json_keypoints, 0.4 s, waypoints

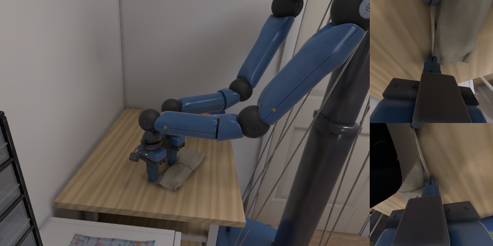R 494 24 16, -4 3 -100, 83 -55 -5, 2. L 555 131 17, -5 3 -100, -76 65 6, 2. Base. Camera 480 828 583, -3 -90 -44, -100 0 6
{"right": {"points": [498.5, 21.0, 135.4, 484.5, 30.4, 16.1, 502.6, 18.5, 15.0]}, "left": {"points": [561.2, 126.7, 136.9, 546.9, 137.7, 17.7, 563.6, 123.4, 16.4]}, "base": [0.0, 0.0, 0.000]}

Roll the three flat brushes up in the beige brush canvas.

{"right": {"points": [495.1, 22.0, 152.8, 479.9, 32.1, 33.7, 498.9, 19.5, 32.4]}, "left": {"points": [556.3, 129.6, 154.5, 542.5, 140.5, 35.2, 560.1, 125.7, 34.0]}, "base": [-0.1, 0.0, 0.000]}
